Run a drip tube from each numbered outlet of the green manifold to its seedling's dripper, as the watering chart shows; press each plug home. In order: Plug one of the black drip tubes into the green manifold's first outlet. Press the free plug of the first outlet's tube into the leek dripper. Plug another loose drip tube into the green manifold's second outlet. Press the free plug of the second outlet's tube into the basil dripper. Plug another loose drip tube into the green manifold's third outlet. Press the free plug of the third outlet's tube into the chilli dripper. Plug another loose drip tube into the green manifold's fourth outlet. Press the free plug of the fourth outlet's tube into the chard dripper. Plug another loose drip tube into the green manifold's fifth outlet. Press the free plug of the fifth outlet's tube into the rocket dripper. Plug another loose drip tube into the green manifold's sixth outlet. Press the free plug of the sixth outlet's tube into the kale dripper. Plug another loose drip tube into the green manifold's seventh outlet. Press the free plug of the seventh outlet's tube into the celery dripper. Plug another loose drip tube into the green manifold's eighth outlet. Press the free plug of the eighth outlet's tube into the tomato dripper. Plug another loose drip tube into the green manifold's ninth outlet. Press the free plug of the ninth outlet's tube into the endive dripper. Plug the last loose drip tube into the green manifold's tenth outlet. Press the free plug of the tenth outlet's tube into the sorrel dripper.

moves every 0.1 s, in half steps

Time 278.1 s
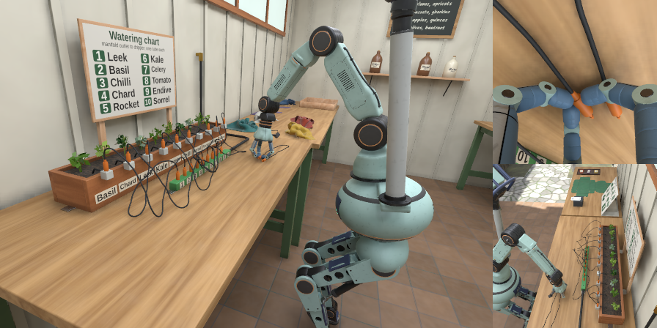C520 R522599551489599489511490401007t500490630i513508631m491501630e575472522

R498454500492534506500
R498438501488548507500t500503499i490494495m508500496
R493432502482560508500
R487434501478566507500
R484440500472568505500t500504498i489493494m509499495
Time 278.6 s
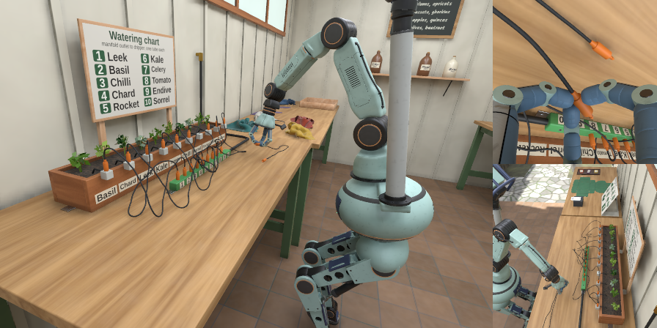C520 R520582551475595483462475411007t500490631i513508632m491501631e583466517

R482448499468568504500t500505497i488492492m510498494
R481458501466566504500t500506496i486491491m511498493
R477464500462564503500t500507496i486491490m512498492
R477468502459562500500
R475474502457560499500
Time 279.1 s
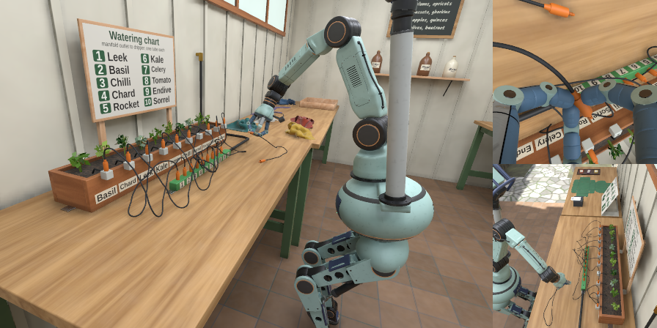C520 R513571551460587471421451462006t500491631i513509633m491501631e587464518

R475478502455560499500
R473480501453556496500
R473484499450554495500
R473488499448552495500
R471490501446550493500
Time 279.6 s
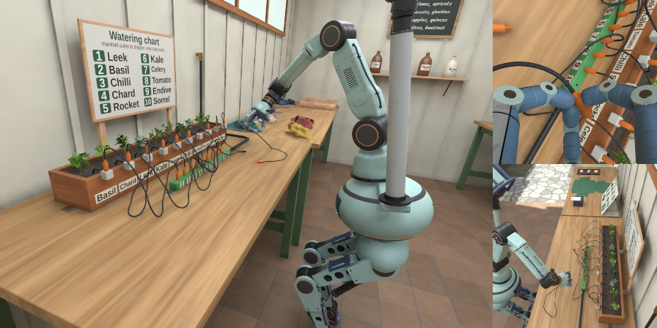C520 R506566551446573458416454529006t500491631i513509633m491501631e585467522

R471492501444548492500
R471494501442546492500
R471496501440544491500
R469498500439542489500
R469500500437540488500
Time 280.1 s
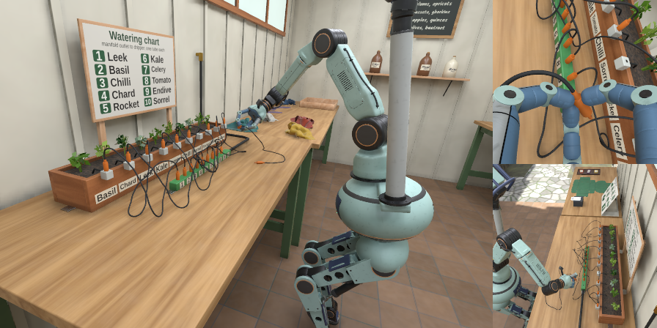C520 R497564551433553448436493577006t500491631i512509633m491501631e580473530

R469504498437536488500
R469506498435534488500
R467510500433530487500
R467516500433528487500
R467526500432526485500
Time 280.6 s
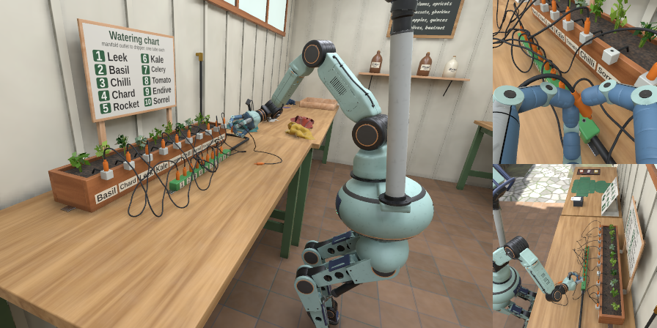C520 R488567550422529444463551578006t500491631i512509633m491500631e573482538

R467536500432522485500
R469548500437518486500
R471556499450514487500
R480550499467508492500
R490536499483504496500
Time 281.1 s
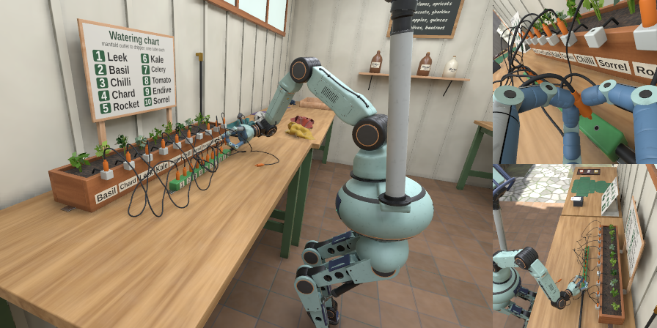C520 R481579550418512445479584550006t500491631i512509633m491500631e564498546

R498518500t500505497i488491492m511499494
Rt500504498i489492494m509500495
hold
Ri489492493
Rm509499494
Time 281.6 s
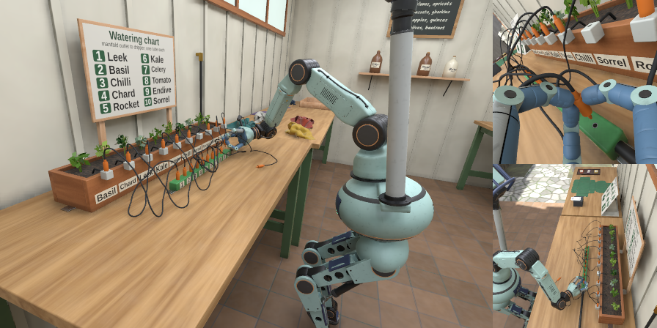C520 R481580550417512445479585549007t500491631i513509634m491500632e563500547

hold
hold
hold
hold
hold
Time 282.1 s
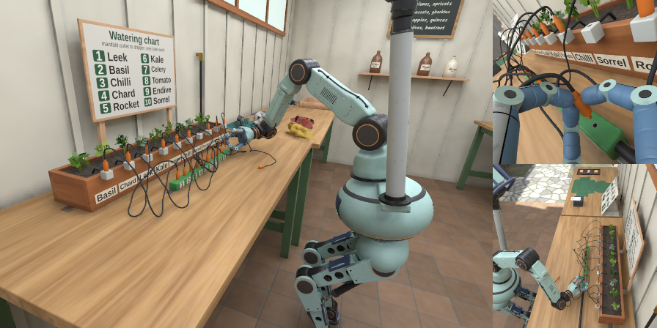C520 R481580550417512445479585549007t500491631i513509634m491500632e563500547

hold
hold
hold
hold
hold
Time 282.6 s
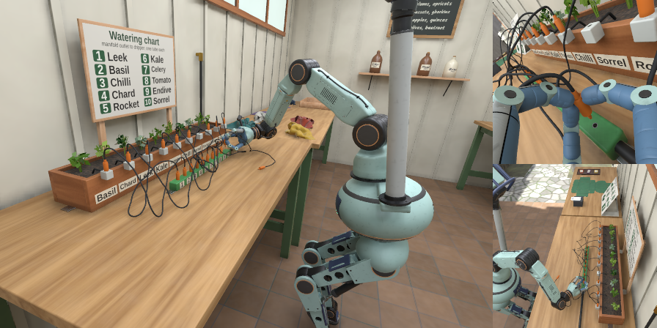C520 R481580550417512445479585549007t500491631i513509634m491500632e563500547

hold
hold
hold
hold
hold
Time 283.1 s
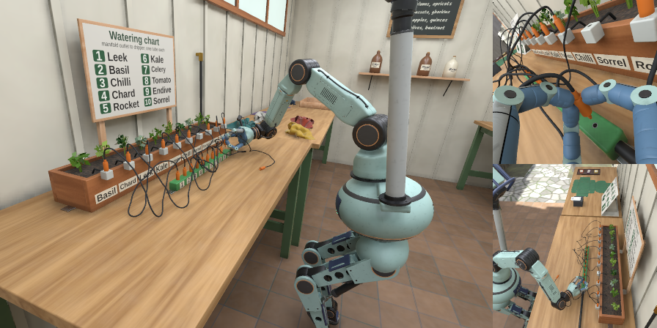C520 R481580550417512445479585549007t500491631i513509634m491500632e563500547

hold
hold
hold
R500504502499500498500
R501510502
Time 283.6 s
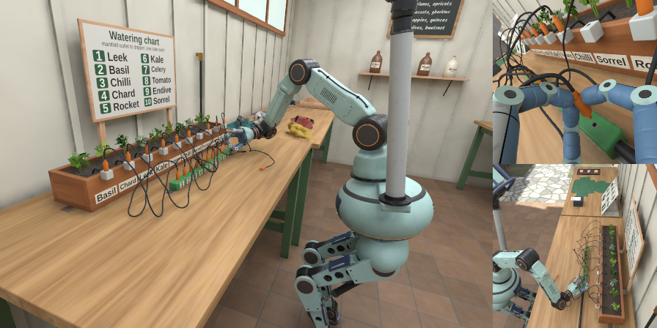C520 R481581550418512445480585548007t500491631i513509634m491500632e563500547

R501512502499500498500
R502512500
R500510500498502500500
R499510498
R499508496
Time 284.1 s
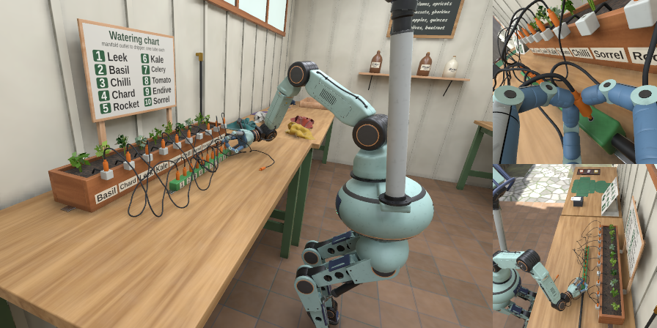C520 R481584550417512445481586547007t500491631i513509634m491500632e562502548

R497508495
R499510498
R500514500
R500518502
R500522502t500506496i487492491m511499493
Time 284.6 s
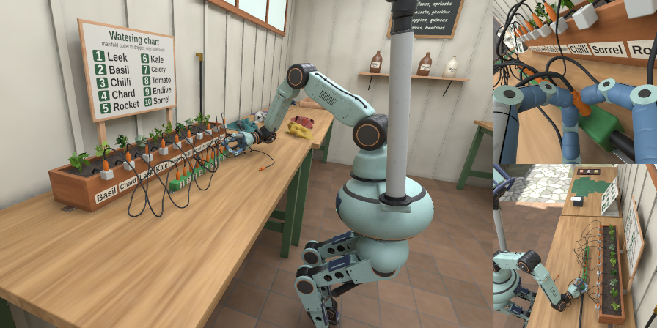C520 R480587550417512445481586547007t500489632i513507633m491499631e561504548

R500526500t500508495i486491490m512499492
R500530500t500509494i485492489m513500492
R500526500t500510494
hold
Rm512502492
hold
Rm511500492
R498512501t500507496i488496493m507503495
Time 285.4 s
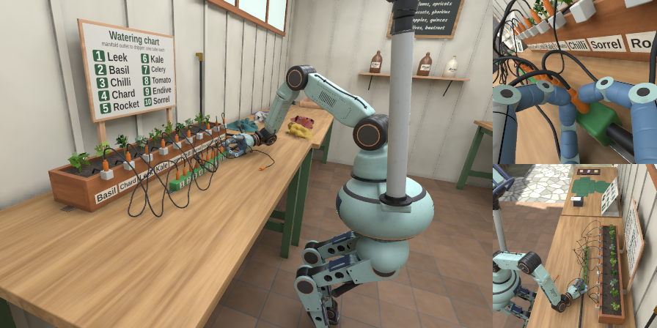C520 R481589550417512445481586547008t500487632i514505633m492496631e560506549

R498506501t500500498i496501497m498507499
R500500502t500495500i501504499m492511501
R499494504i502504500m492511503
R502490509t500495501i502504500m492512504
R507488512t500498500m494512503
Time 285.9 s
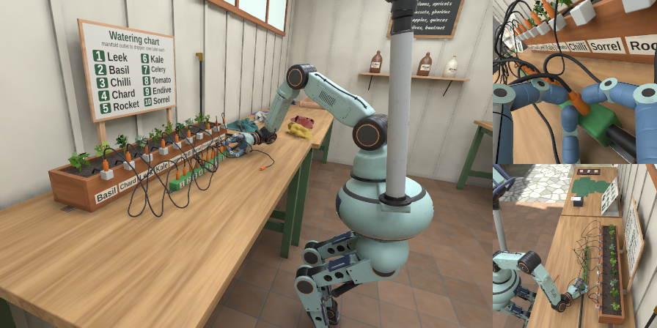C520 R481587551417512445482586547018t500482632i515509633m484503631e561505549

R516484517i501501500m497511502
R526478521
R543472525509502498500i500499500m501502501
R560466532519504497500m502497500
R569448538537500499500m503496499
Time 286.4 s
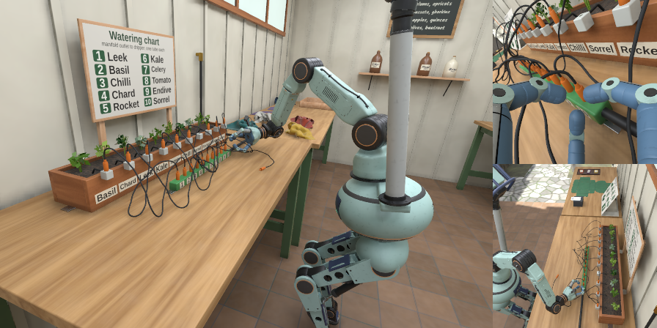C520 R491581557416517448483583554023t500481632i516509633m482513633e569496550

R567436538555492504500
R550438521565482504500
R532448504569474503500
R524464487569468503500m500499500
R520476476567462503500
